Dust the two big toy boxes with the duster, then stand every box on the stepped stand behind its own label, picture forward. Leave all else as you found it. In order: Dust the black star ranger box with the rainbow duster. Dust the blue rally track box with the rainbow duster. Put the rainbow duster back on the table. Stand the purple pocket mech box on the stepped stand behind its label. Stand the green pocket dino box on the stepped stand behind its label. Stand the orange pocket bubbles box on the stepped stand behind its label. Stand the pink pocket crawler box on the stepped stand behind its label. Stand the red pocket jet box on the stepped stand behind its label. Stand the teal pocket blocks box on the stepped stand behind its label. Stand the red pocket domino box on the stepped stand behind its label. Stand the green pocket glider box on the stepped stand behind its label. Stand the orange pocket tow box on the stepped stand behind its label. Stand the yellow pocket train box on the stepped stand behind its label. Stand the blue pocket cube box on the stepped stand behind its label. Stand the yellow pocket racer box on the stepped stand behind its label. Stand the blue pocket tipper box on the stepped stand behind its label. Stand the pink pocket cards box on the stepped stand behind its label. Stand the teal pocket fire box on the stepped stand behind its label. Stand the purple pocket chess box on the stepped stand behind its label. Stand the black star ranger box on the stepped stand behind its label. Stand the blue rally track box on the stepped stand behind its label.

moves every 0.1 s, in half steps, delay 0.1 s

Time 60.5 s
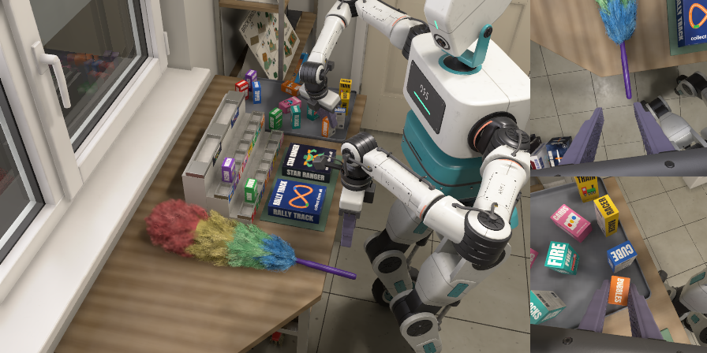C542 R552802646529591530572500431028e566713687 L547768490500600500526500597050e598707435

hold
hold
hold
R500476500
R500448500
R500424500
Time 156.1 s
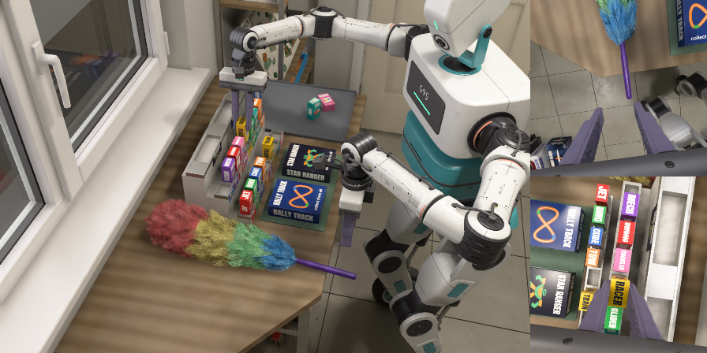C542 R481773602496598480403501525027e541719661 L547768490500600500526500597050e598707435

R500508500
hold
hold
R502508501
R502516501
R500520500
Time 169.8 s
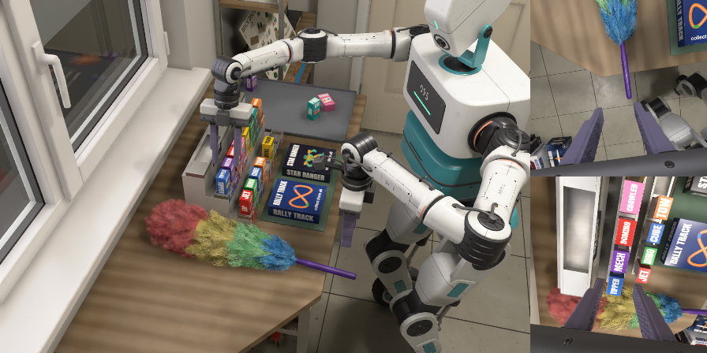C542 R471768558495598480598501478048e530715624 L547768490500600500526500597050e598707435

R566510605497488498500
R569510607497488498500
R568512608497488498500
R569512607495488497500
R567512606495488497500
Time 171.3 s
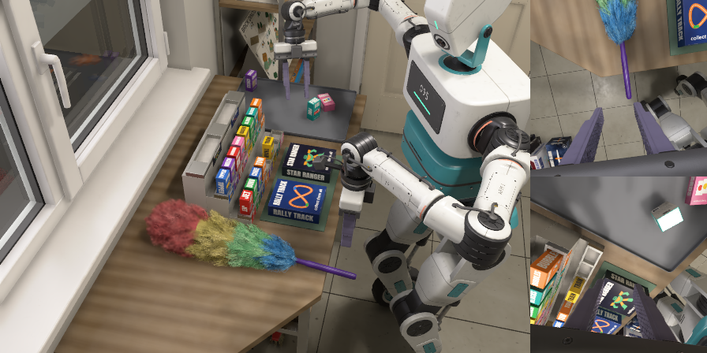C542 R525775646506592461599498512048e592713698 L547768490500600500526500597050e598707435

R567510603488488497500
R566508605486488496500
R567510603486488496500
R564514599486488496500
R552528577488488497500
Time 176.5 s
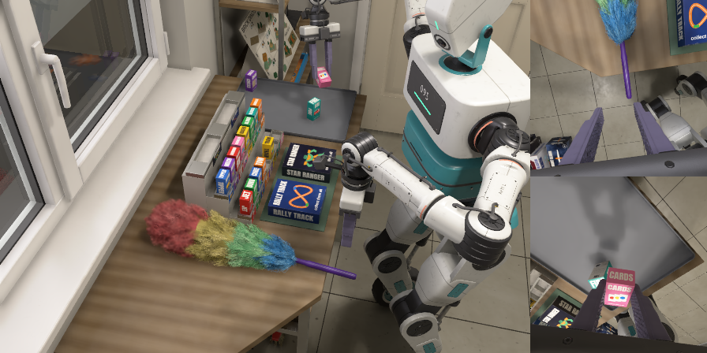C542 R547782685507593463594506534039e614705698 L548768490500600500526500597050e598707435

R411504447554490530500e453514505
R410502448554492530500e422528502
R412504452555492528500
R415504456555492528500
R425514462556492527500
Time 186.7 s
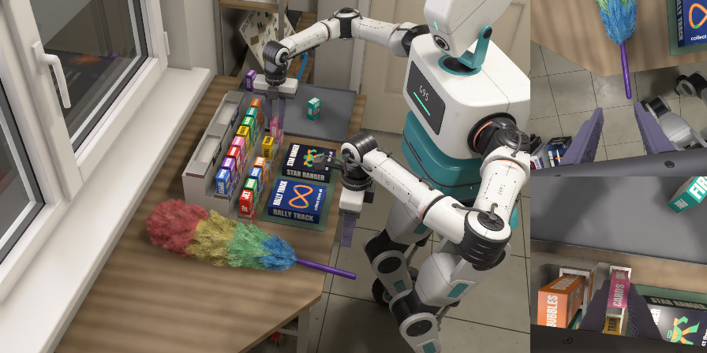C542 R506796635500600500597500475027e563731683 L547768490500600500526500597050e598707435

hold
hold
hold
R500500500500500500511
hold
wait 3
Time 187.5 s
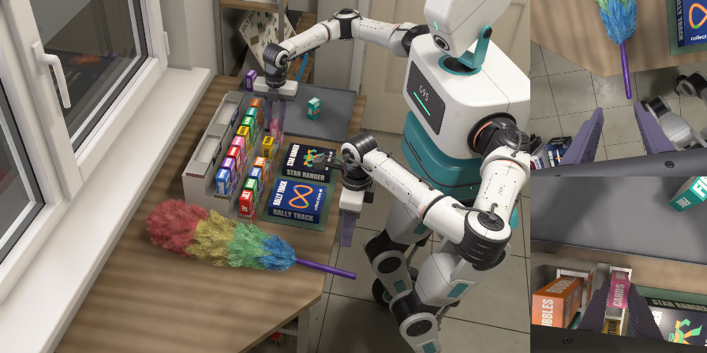C542 R506798635500600500597500475038e563732683 L547768490500600500526500597050e598707435

hold
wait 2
R500478500
R502456501
R506442506500502500500
R514442515500506500500
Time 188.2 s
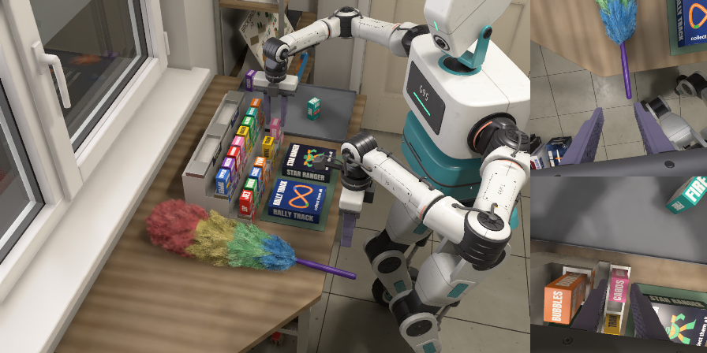C542 R506793635500600500597500475038e563730683 L547768490500600500526500597050e598707435

R536458538500516500500
R559480561500524500500
R573496576500530500500
R579504582498532499500
R581506583498532499500
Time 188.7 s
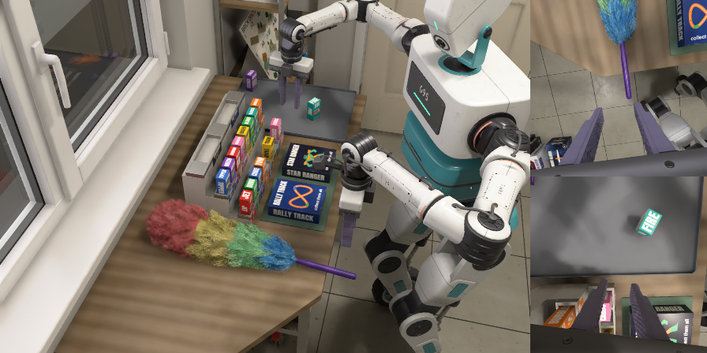C542 R520784650499600500590501456038e578721693 L547768490500600500526500597050e598707435

R580508581501532498500
R569510572501530498500
R556514559500524500500
R536524538500514500500
R518530517499506497500
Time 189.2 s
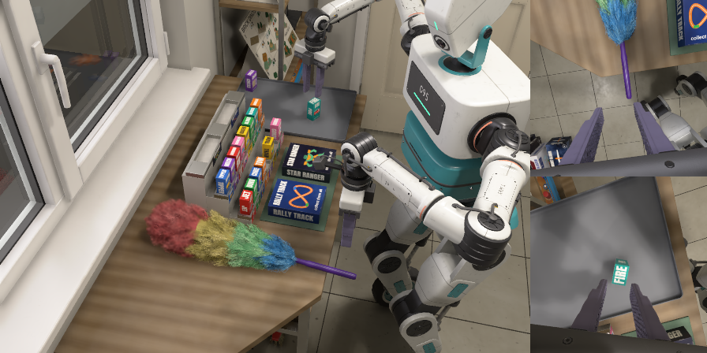C542 R538787669499600500575501434038e604703698 L547768490500600500526500597050e598707435

R506522506
hold
hold
hold
R498514499500500500496
R498528499
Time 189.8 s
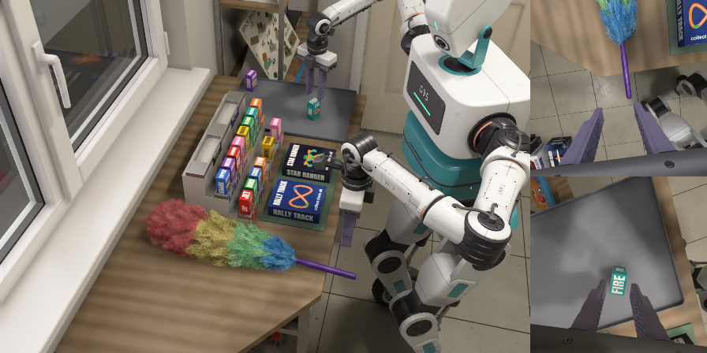C542 R540791670501600500574499433038e606702698 L547768490500600500526500597050e598707435

R500538500
R500540500
R500536500
R500526500
R500514500
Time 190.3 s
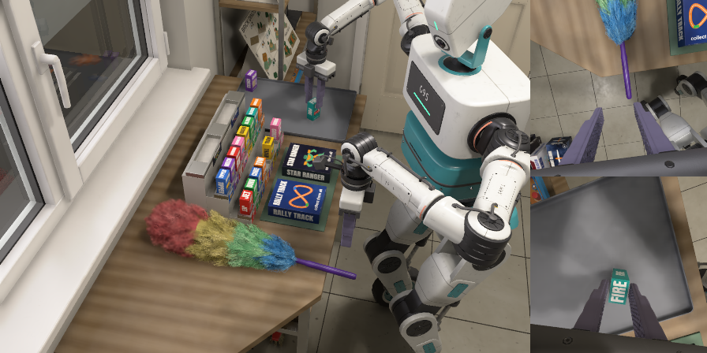C542 R540801670501600500574499433034e602704698 L547768490500600500526500597050e598707435

hold
hold
hold
R500500500500500500497
R500500500500500500496
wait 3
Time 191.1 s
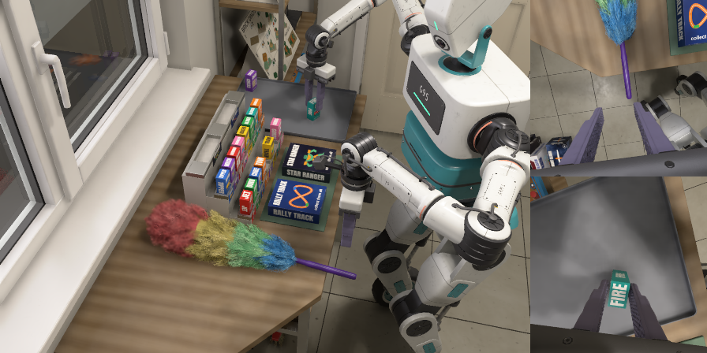C542 R540802670501600500574500433034e602704698 L547768490500600500526500597050e598707435

R500500500500500500497
hold
R500500500500500500497
hold
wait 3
R500476500
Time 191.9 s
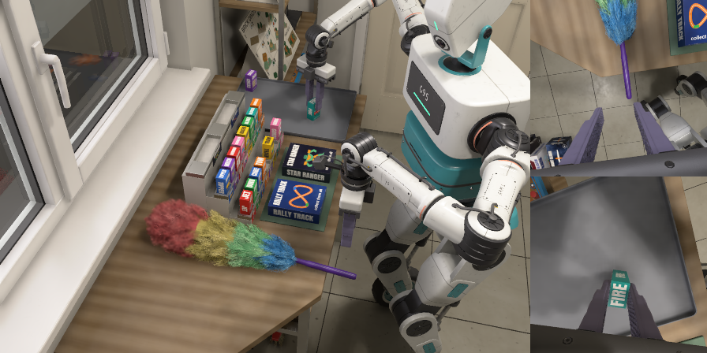C542 R540802670501600500574500433027e602704698 L547768490500600500526500597050e598707435

R500448500
R498422499
R498410499
R500424500e521496501
R500446500500500500500
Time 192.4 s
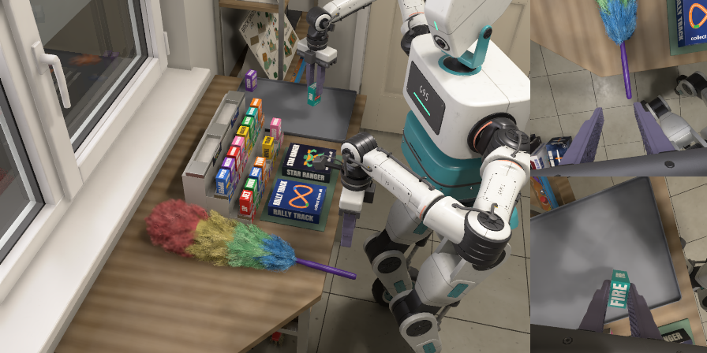C542 R539785670500600500574500433027e606701698 L547768490500600500526500597050e598707435

R500474500
R500492500
R500500500
hold
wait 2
R486494485500496500500
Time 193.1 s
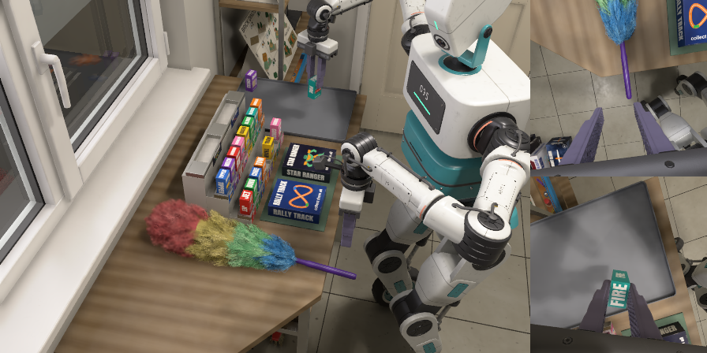C542 R540780670500600500574500433027e608701698 L547768490500600500526500597050e598707435

R472488465500490500500
R455482443500484500500
R443478428500478500500
R434474419500476500500
R431472412500474500500
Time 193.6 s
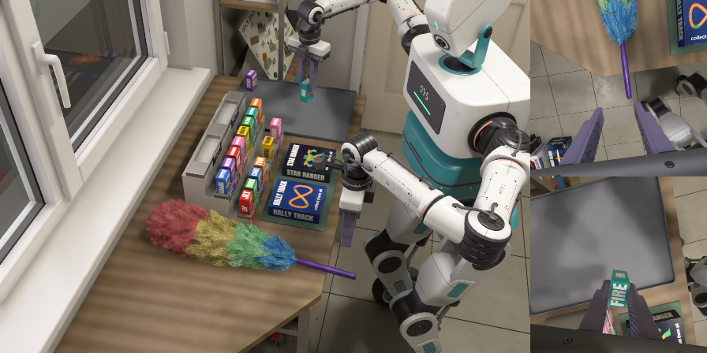C542 R531776658500600500581500442027e594710698 L547768490500600500526500597050e598707435

R430472411500474500500
R431474412502474501500e384550437
R433482413500474500500e397526434
R436496415499476502500e417500441
R448528431499480502500e442496453
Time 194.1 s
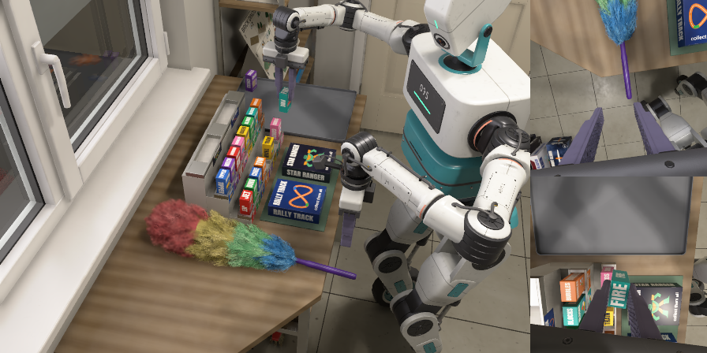C542 R512769635501600500593499463027e563725684 L547768490500600500526500597050e598707435

R462558451499484502500
R479582473
R492592490499498502500
R498576499
R502552501
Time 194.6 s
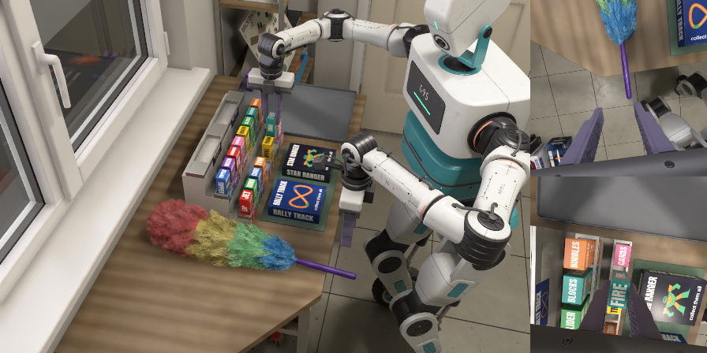C542 R503783623501600500597499474027e554729676 L547768490500600500526500597050e598707435

R502526501
hold
hold
R500506500
R500516500
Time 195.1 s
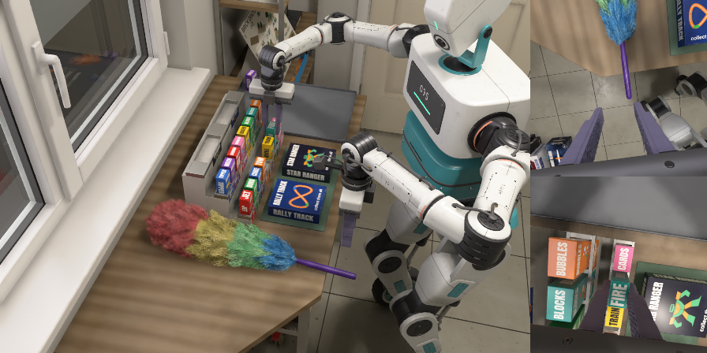C542 R503792623500600500597500474027e555731676 L547768490500600500526500597050e598707435

R500520500
R501518498
R501516498500498500500
R500514500
R502510501
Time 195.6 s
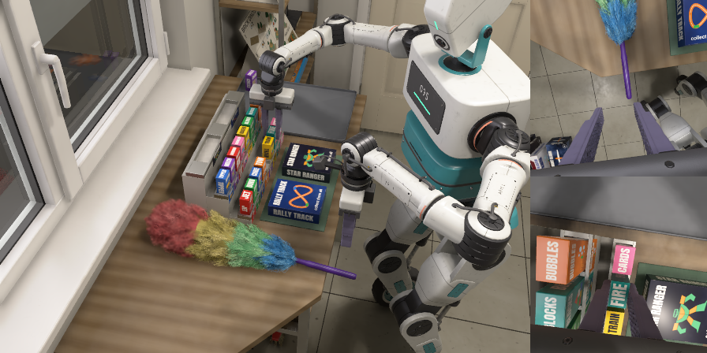C542 R503797623500600500597500475027e556733676 L547768490500600500526500597050e598707435

hold
R500500500
hold
R500500500500500500511
hold
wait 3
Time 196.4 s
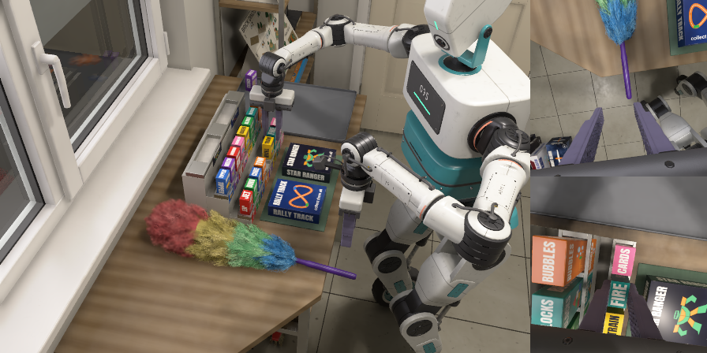C542 R503798623500600500597500475033e556733676 L547768490500600500526500597050e598707435

hold
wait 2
R500478500500500500510
R501454503
R503438507502498501500
R510436518502492501500
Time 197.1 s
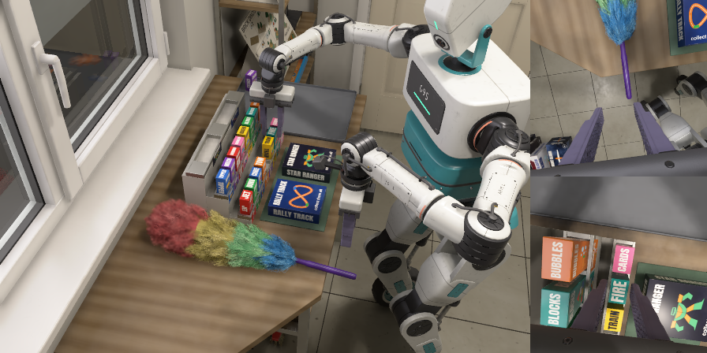C542 R503793623500600500597500475038e556732676 L547768490500600500526500597050e598707435

R526456546502482504500
R539480575505470508500
R543496596507460509500
R536502608508456510500
R523504614511454509500
